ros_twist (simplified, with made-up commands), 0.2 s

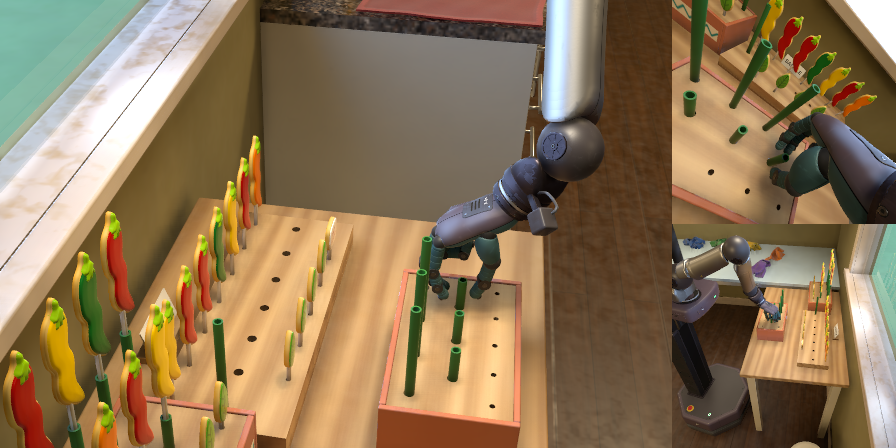R 420 216 119, -2 -1 -100, 98 18 -2, 25, tips 16 26 124, 24 67 126, 7 67 125, -10 41 66, -22 39 59. Base. Camera 250 1181 863, 28 -78 -56, -94 -34 2

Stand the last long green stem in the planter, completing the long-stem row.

twist: {linear: {x: 0.002, y: 0.003, z: 0.160}, angular: {x: 0.00, y: 0.00, z: 0.04}}
gripper: {position: 0.026}
thumb: {thumb_x: 0.000, thumb_y: 0.000, thumb_z: 0.000}
index: {index_x: 0.000, index_y: 0.000, index_z: 0.000}
middle: {middle_x: 0.000, middle_y: 0.000, middle_z: 0.000}
ring: {ring_x: 0.000, ring_y: 0.000, ring_z: 0.000}
little: {little_x: 0.000, little_y: 0.000, little_z: 0.000}
cmd_vel: {linear: {x: 0.000, y: 0.000}, angular: {z: 0.00}}
